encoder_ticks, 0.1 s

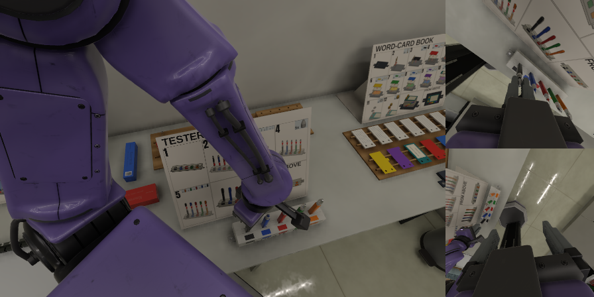R joints 170 39 42 112 -1 -108 80, 380 -188 416, 0 0 -100, 0 -100 0, 94. L joints 163 -4 36 140 -10 -28 139, 288 86 148, 0 -1 -100, 99 -15 0, 11. Torso joints 764. Base. Head 36 54. Camera 109 43 671, 47 35 -81, 59 -81 0
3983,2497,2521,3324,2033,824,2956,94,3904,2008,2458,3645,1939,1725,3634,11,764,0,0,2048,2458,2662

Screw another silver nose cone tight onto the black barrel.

3983,2497,2521,3324,2033,824,2956,94,3894,1995,2454,3645,1933,1744,3629,0,764,0,0,2048,2456,2661
